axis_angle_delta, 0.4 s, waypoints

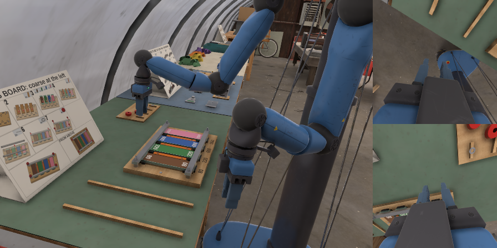R 524 -335 91, 0 1 -100, -56 -83 0, 32. L 401 297 95, 6 1 -100, -21 -98 -3, 32. Base. Camera 713 822 530, -30 -87 -38, -95 29 9

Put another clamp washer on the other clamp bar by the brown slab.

right position: -2.2 -10.6 -1.1; rotation: -0.74 0.32 0.59 0.7
left position: 0.0 0.0 0.0; rotation: 0.01 0.15 -0.99 0.9
base: 0.0 0.0 0.0
